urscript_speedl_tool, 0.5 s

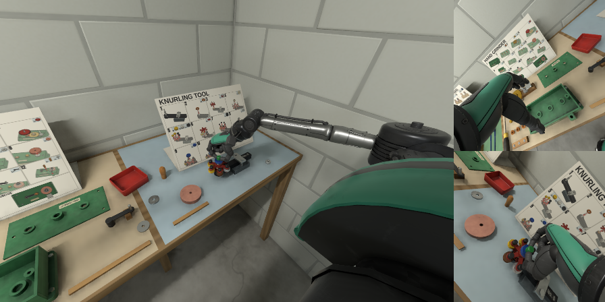R -11 425 499, -2 100 1, -86 -2 51, 3, tips 18 34 106, 18 59 108, 6 45 64, -10 42 57, -22 41 52. L -458 265 74, 0 100 0, 61 0 -79, 96, tips 15 12 123, 21 -106 124, 4 -106 125, -13 -107 122, -28 -104 102. Base. Head -38 34. Camera 1367, 3 61 79, 100 -4 0

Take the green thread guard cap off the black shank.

speedl(in_tool([0.001, -0.001, -0.024, -0.01, -0.01, 0.00]), a=5) # right
rq_move(254) # right
set_thumb([0.000, 0.000, 0.000]) # right
set_index([0.002, -0.001, -0.002]) # right
set_middle([0.000, 0.000, 0.000]) # right
set_ring([0.000, 0.000, 0.000]) # right
set_little([0.000, 0.000, 0.000]) # right
speedl(in_tool([0.000, 0.000, 0.000, 0.00, 0.00, 0.00]), a=5) # left
rq_move(0) # left
set_thumb([0.000, 0.000, 0.000]) # left
set_index([0.000, 0.000, 0.000]) # left
set_middle([0.000, 0.000, 0.000]) # left
set_ring([0.000, 0.000, 0.000]) # left
set_little([0.000, 0.000, 0.000]) # left
set_base([0.000, 0.000, 0.000])
set_head([0.00, 0.00])
